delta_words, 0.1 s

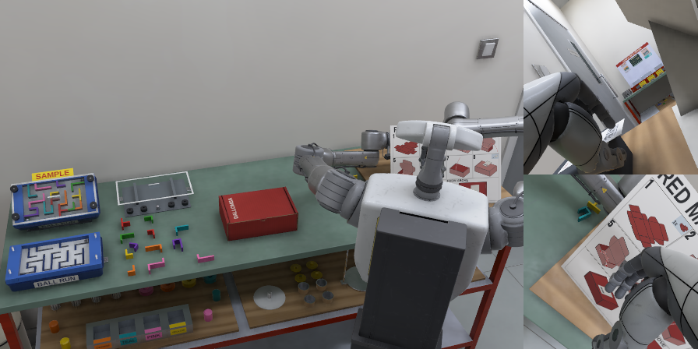R 610 1083 1586, 13 94 -33, -35 35 87, 59, tips 12 13 134, 25 88 136, 6 89 135, -11 89 131. L 655 1182 1879, 67 72 18, -69 69 -19, 17, tips 15 -28 134, 17 -74 135, 7 -47 80, -11 -44 71. Base. Camera 1274, 1 57 82, 100 -1 0

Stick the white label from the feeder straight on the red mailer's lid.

R tipaway 0 close 1t500500500i500500500r500500500 L right 11 away 3 tipaway 0 open 1t500500500i500500500m500500500r500500500 B500500500
